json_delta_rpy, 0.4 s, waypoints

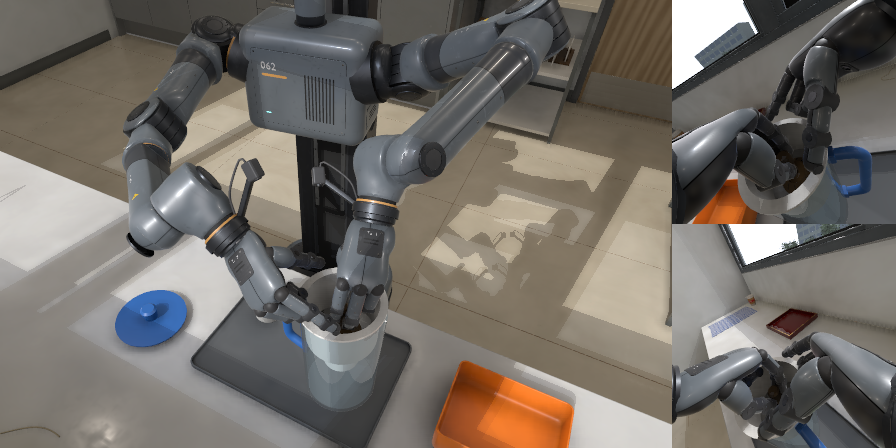R 616 235 238, -41 67 -62, 89 45 -12, 68, tips 17 -10 123, 29 103 124, 6 44 74, -13 40 66. L 601 261 199, 17 -14 -98, -95 -27 -13, 12, tips 17 -30 123, 25 -59 125, 6 -59 125, -13 -42 57. Camera 1010 395 765, -69 -24 -68, -33 94 0

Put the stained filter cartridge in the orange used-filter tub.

{"right": {"position": {"x": 0.7, "y": 1.0, "z": -14.9}, "grip": 0.71, "thumb": {"thumb_x": -0.1, "thumb_y": -0.1, "thumb_z": 0.4}, "index": {"index_x": -0.5, "index_y": 0.0, "index_z": 0.0}, "middle": {"middle_x": 0.0, "middle_y": 0.0, "middle_z": 0.1}, "ring": {"ring_x": -0.1, "ring_y": 0.0, "ring_z": 0.1}}, "left": {"position": {"x": -0.7, "y": -0.2, "z": 0.8}, "grip": 0.01, "thumb": {"thumb_x": 4.1, "thumb_y": -31.9, "thumb_z": -13.0}, "index": {"index_x": -1.0, "index_y": 16.7, "index_z": -6.3}, "middle": {"middle_x": 0.0, "middle_y": 14.8, "middle_z": -7.4}, "ring": {"ring_x": 0.2, "ring_y": 0.8, "ring_z": 0.4}}}
